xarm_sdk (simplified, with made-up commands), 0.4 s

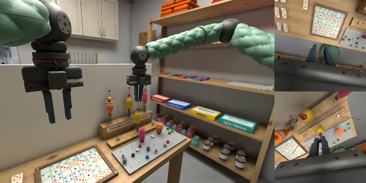R 709 56 206, 0 0 -100, -25 -97 0, 11. L 568 410 256, 0 0 -100, 5 -100 0, 24. Camera 215 438 401, 77 -58 -25, -60 -80 3
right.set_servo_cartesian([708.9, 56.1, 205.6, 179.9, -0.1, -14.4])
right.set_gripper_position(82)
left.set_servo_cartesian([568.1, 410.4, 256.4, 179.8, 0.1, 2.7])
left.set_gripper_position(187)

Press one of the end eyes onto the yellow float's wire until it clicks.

right.set_servo_cartesian([708.8, 56.1, 197.7, 179.9, -0.1, -14.4])
right.set_gripper_position(3)
left.set_servo_cartesian([567.8, 410.5, 256.5, 179.8, 0.1, 2.7])
